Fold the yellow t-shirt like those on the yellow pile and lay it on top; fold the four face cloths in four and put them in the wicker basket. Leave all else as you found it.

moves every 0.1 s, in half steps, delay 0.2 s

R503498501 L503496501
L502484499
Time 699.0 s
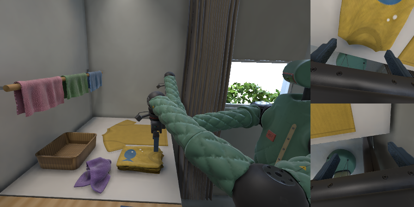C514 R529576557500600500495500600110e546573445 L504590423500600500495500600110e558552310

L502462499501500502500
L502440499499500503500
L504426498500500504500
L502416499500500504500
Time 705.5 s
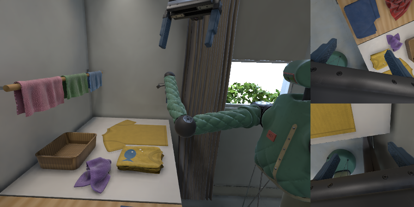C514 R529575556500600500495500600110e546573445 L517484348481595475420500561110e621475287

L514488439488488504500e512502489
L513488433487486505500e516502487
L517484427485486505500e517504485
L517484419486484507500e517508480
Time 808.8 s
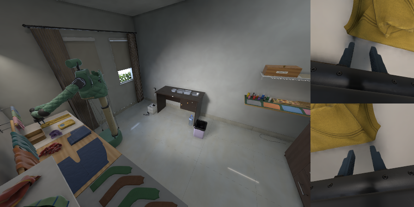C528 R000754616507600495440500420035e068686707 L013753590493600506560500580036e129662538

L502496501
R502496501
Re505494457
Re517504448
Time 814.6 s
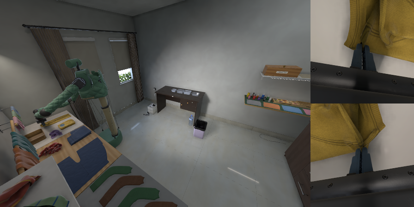C528 R000761617502599489441492420002e086702701 L011760594488599498559508580004e126664542

R516456520492500507500 L517454523492500507500
R521458525490500506500 L522456526492500507500
R521456528490500506500 L525456530490500506500
R526460532490500506500 L527456533490500506500e490486501
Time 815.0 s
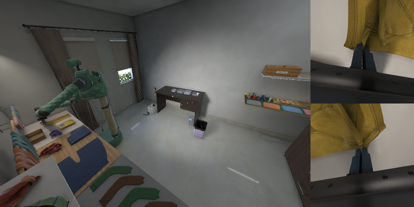C528 R000754620498599484441485420002e090706706 L013753597484599494559515579004e127662539

R527462533489500508500 L527456538490500506500e489486503
R530464537489500508500 L533458541489500508500e491490504
R533466541491500509500 L535464544489500508500e492496507
R535468544491500509500 L539466546489500508500e491498509
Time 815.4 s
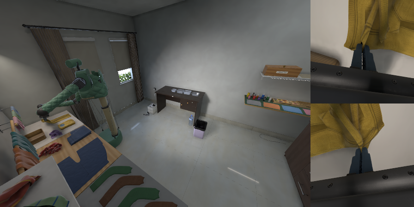C528 R000745626493597476442477422002e096712714 L018744604479597487558523578004e127658537

R535472544490500506500 L537470545490500506500e489500512
R523482529494500503500 L525482530493500505500e489502512
R510492510 L509492512
hold
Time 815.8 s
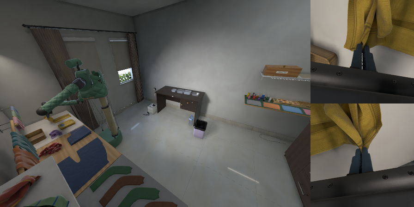C528 R000739636487594469444467424002e105719725 L026737614474594479557533576004e126657537

L501498498
hold
hold
hold
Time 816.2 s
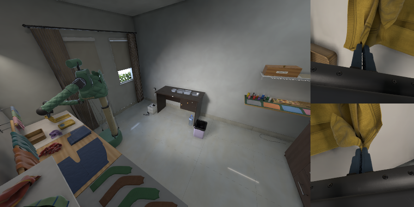C528 R000739636487594469444467424002e105719726 L026737614473594478556533576004e126657537

R504496500 L504496500
hold
hold
hold
